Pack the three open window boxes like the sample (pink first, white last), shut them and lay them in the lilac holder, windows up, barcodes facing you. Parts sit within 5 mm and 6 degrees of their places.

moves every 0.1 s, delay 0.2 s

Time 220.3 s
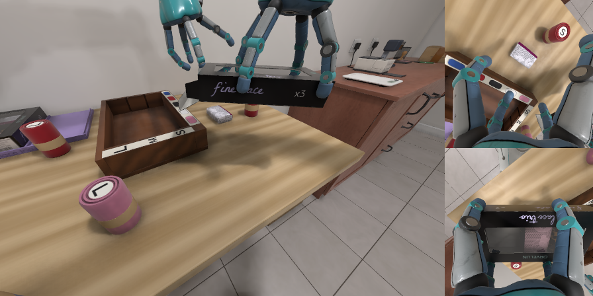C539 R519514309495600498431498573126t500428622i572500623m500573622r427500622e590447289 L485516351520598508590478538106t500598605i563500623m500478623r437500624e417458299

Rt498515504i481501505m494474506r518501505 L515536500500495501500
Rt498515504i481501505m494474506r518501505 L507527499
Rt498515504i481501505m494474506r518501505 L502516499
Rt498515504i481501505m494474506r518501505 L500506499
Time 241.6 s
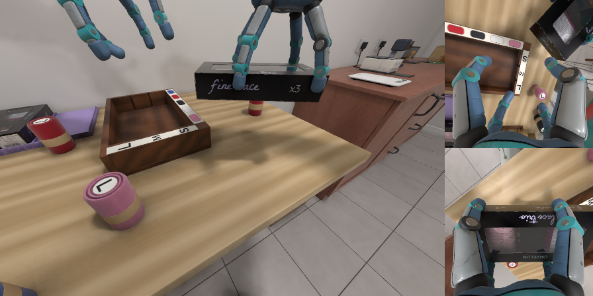C539 R518513311497600497431500573126t500428622i572500623m500573622r427500622e588446289 L465503314526597499596474496068t500560623i563500623m500479623r438500623e386449285

Rt499515504i481502505m494475506r518502505 L499499499 B497504545
Rt499515504i481502505m494475506r518502505 B497505551
Rt499515504i481502505m494475506r518502505 B497507557
R499498501t499515504i481502505m494475506r518502505 B496509563
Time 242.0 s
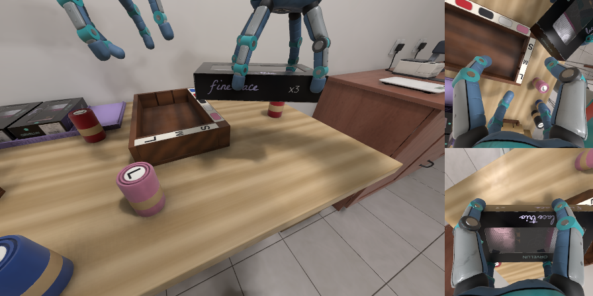C538 R518513311497600497431500573126t500428622i572500623m500573622r427500622e588446289 L465503314526596499596474496068t500560623i563500623m500479623r438500623e387449287

Rt499515504i481502505m493475506r518502505 L499499500 B495511568
Rt499515504i481502505m493475506r518502505 B494513572
Rt499515504i481502505m493475506r518502505 B494515576
Rt499515504i481502505m493475506r518502505 B493518579
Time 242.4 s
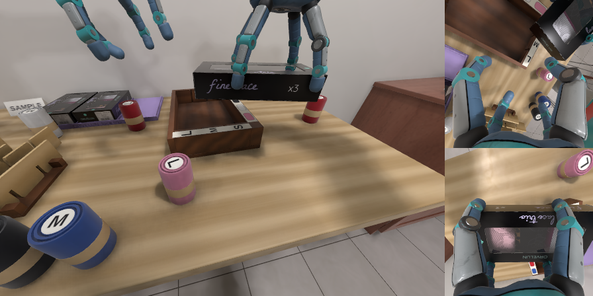C538 R517513311497600497431500573126t500428622i572500623m500573622r427500622e589446288 L465503314526596499596474496068t500560623i563500623m500478623r438500623e387449288

Rt499515504i481503505m493475506r518502505 B492521579
R500499499t499515504i481503505m493475506r518502505 B491524582
Rt499515504i481503505m493475506r518502505 B491527586
R499499500t499515504i481503505m493475506r518502505 L499499500 B492530589
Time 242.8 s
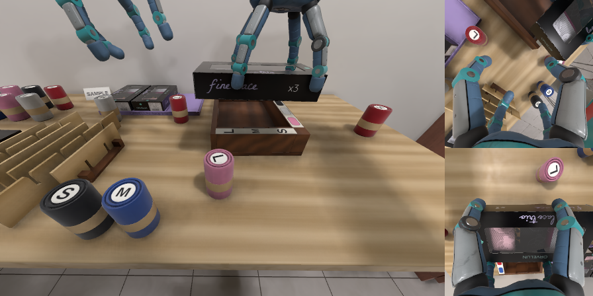C538 R517513311497600497431500573126t500428622i572500623m500573622r427500622e589446288 L465503314526596499596474496068t500560623i563500623m500478623r438500623e387449288

Rt499515504i481503505m493475506r518502505 B493533591
Rt499515504i481503505m493475506r518502505 B494536587
Rt499515504i481503505m493475506r518502505 B495539588
Rt499515504i481503505m493475506r518502505 B497541590
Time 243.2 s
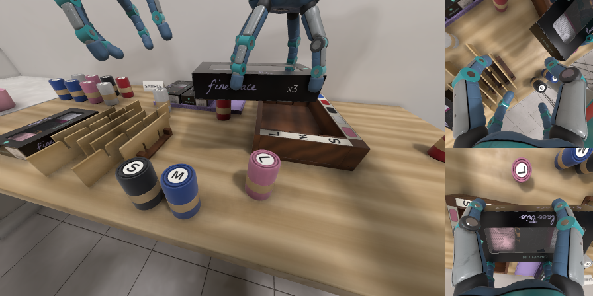C539 R517513311497600497431500573126t500428622i572500623m500573622r427500622e589446289 L465504314526596499596474496068t500560623i563500623m500478623r438500623e387449287

Rt499515504i481503505m493475506r518502505 L499499500 B499544591
Rt499515504i481503505m493475506r518502505 B501546584
Rt499515504i481503505m493475506r518502505 B503549564
Rt499515504i481503505m493475506r518502505 B504552543
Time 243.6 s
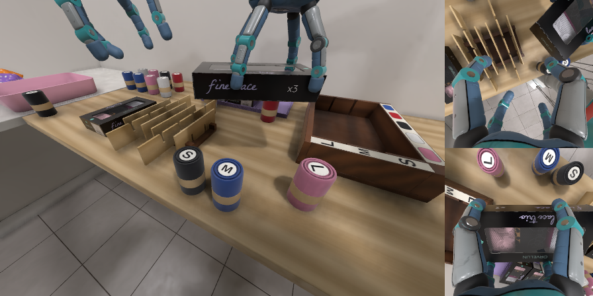C538 R517513311497600497431500573126t500428622i572500623m500573622r427500622e590446287 L464503314526596499596474496068t500560623i563500623m500478623r438500623e388449289

Rt499515504i481503505m493475506r518502505 L502499500 B503555532
Rt499515504i481503505m493475506r518502505 B501557530
Rt499515504i481503505m493475506r518502505 B500558536
Rt499515504i481503505m493475506r518502505 B500558543
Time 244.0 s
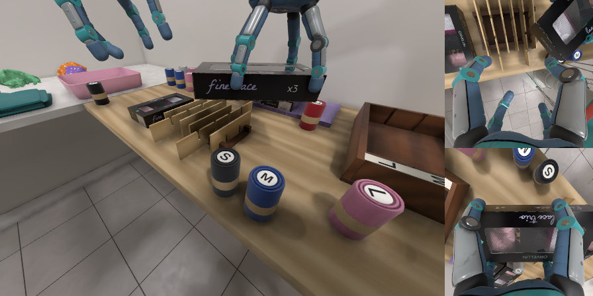C539 R517513311497600497431500573126t500428622i572500623m500573622r427500622e587446289 L465504314526596499596474496068t500560623i563500623m500478623r438500623e385449285

Rt499515504i481503505m493475506r518502505 B501560537
Rt499515504i481503505m493475506r518502505 L499500502500500500500 B502562513
R503499500t499515504i481503505m493475506r518502505 B502563496
Rt499515504i481503505m493475506r518502505 B501563493
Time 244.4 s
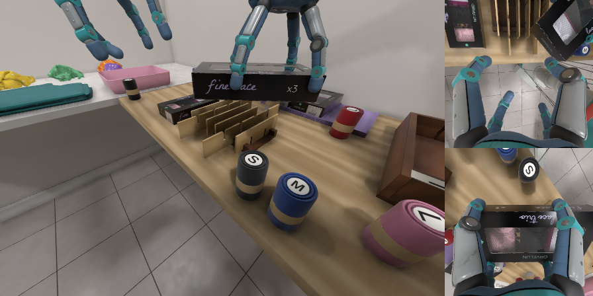C539 R517513311497600497431500573126t500428622i572500623m500573622r427500622e588446289 L464504314526596499596474496068t500560623i563500623m500478623r438500623e386449285

Rt499515504i481503505m493475506r518502505
Rt499515504i481503505m493475506r518502505
Rt499515504i481503505m493475506r518502505
Rt499515504i481503505m493475506r518502505
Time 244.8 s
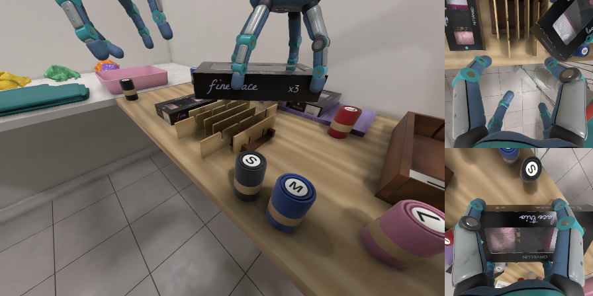C539 R517513311497600497431500573126t500428622i572500623m500573622r427500622e587446290 L465503314526597499596474496068t500560623i563500623m500478623r438500623e385449284

Rt499515504i481503505m493475506r518502505
Rt499515504i481503505m493475506r518502505 L500499499
Rt499515504i481503505m493475506r518502505
Rt499515504i481503505m493475506r518502505
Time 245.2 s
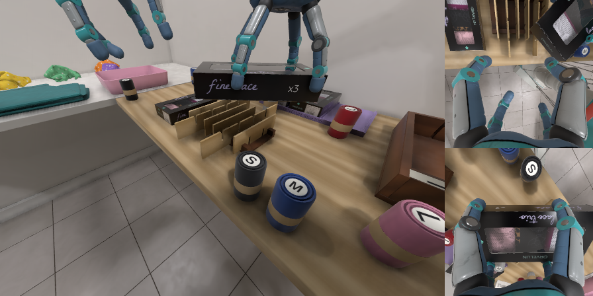C539 R517513311497600497431500573126t500428622i572500623m500573622r427500622e587446290 L465503314526597499596474496068t500560623i563500623m500478623r438500623e385449284

Rt499515504i481503505m493475506r518502505
Rt499515504i481503505m493475506r518502505
R505499502500504500500t499515504i481503505m493475506r518502505 B500500500
R512500505500511500500t499515504i481503505m493475506r518502505
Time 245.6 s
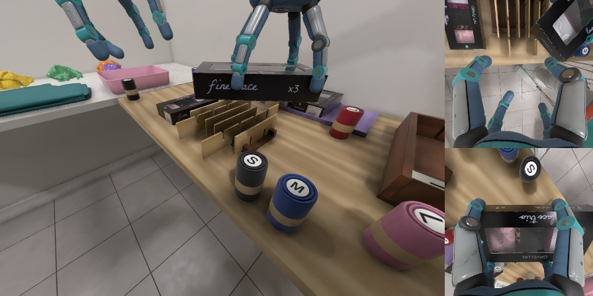C539 R517513311497600497431500573126t500428622i572500623m500573622r427500622e587446290 L465503314526597499596474496068t500560623i563500623m500478623r438500623e385449284

R521501508500519500500t499515504i481503505m493475506r518502505
R531502513500527500500t499515504i481503505m493475506r518502505
R536503515500531501500t499515504i481503505m493475506r518502505
R538503516500532501500t499515504i481503505m493475506r518502505
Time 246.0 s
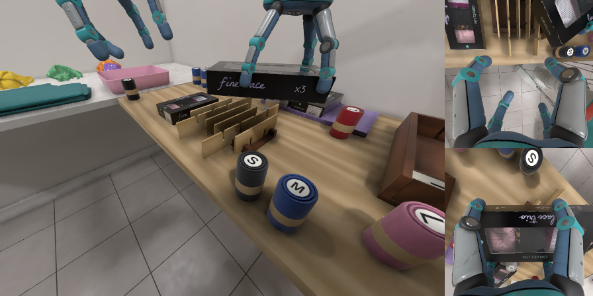C539 R524513314497600498448500586126t500428622i572500623m500573622r427500622e591446289 L465503314526597499596474496068t500560623i563500623m500478623r438500623e385449284

R538503516500532500500t499515504i481503505m493475506r518502505e523498489
R537503516501533500500t499515504i481503505m493475506r518502505e520496489
R537502516501533500500t499515504i481503505m493475506r518502505
R538503516500533500500t499515504i480503505m493475506r518502505
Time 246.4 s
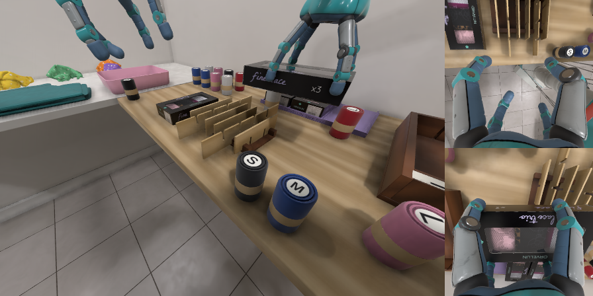C539 R540516321496600499495500600126t500428622i572500623m500573622r427500622e602447285 L465503314526597499596474496068t500560623i563500623m500478623r438500623e385449284

R538503516500532500500t499515504i480503505m493475506r518502505
R537502515500532500500t499515504i481503505m493475506r518502505
R537502515500533500500t499515504i481503505m493475506r518502505
R537502516501533500500t499515504i481503505m493475506r518502505e510500493
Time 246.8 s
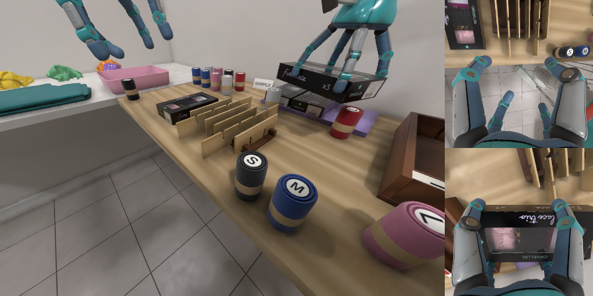C539 R557518329496600501543500590126t500428622i572500623m500573622r427500622e610447280 L465503314526597499596474496068t500560623i563500623m500478623r438500623e385449284

R537503516501533500500t499515504i481503505m493475506r518502505e509500493
R537502516501532500500t499515504i481503505m493475506r518502505e508502494
R538503515500532501500t499515504i481503505m493475506r518502505e507505496
R538503516500533501500t499515504i481503505m493475506r518502505e504504498
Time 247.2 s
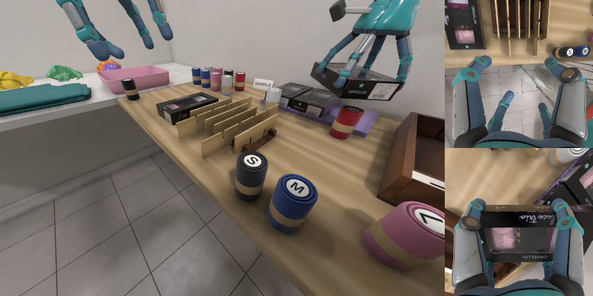C539 R573519337497600503582500558126t500428622i572500623m500573622r427500622e615448277 L465503314526597499596474496068t500560623i563500623m500478623r438500623e385449284

R536506515501532500500t499515504i481503505m493475506r518502505
R533510514501530500500t499515504i481503505m493475506r518502505
R526515511500523500500t499515504i481503505m493475506r518502505
R514519506500512499500t499515504i481503505m493475506r518502505
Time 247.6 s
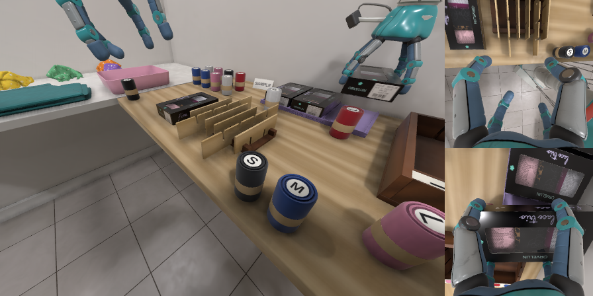C539 R589522344499600505599501512126t500428622i572500623m500573622r427500622e617450276 L465503314526597499596474496068t500560623i563500623m500478623r438500623e385449284

R504516501500504499500t499515504i481503505m493475506r518502505
Rt499515504i481503505m493475506r518502505
R500500499t499515504i481503505m493475506r518502505
Rt499515504i481503505m493475506r518502505
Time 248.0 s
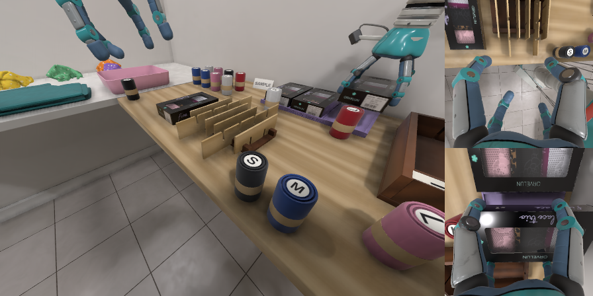C539 R594530346500600504600500495126t500428622i572500623m500573622r427500622e616455278 L465503314526597499596474496068t500560623i563500623m500478623r438500623e385449284

Rt499515504i481503505m493475506r518502505
R498503498t499515504i481503505m493475506r518502505
R497512495t499515504i481503505m493475506r518502505
R497520495t499515504i481503505m493475506r518502505
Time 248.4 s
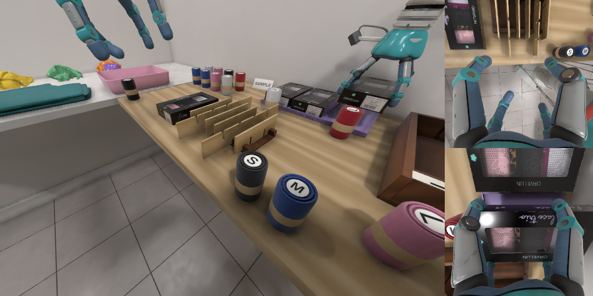C539 R594530347500600504600500496126t500428622i572500623m500573622r427500622e616455278 L465503314526597499596474496068t500560623i563500623m500478623r438500623e385449284

R499522497500499500500t499515504i481503505m493475506r518502505
R500519499499499499500t499515504i480503505m493475506r518502505
R500511500497500497500t499515504i480503505m493475506r518502505
R499506500495500496500t499515504i481503505m493475506r518502505
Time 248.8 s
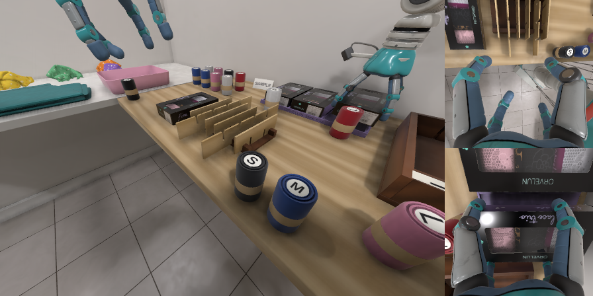C539 R594539345500600504600500496126t500428622i572500623m500573622r427500622e616459278 L465503314526597499596474496068t500560623i563500623m500478623r438500623e385449284

R499503500495500496500t499515504i481503505m493475506r518502505
R499502499496500497500t499515504i481503505m493475506r518502505
Rt499515504i481503505m493475506r518502505
Rt499515504i480503505m493475506r518502505
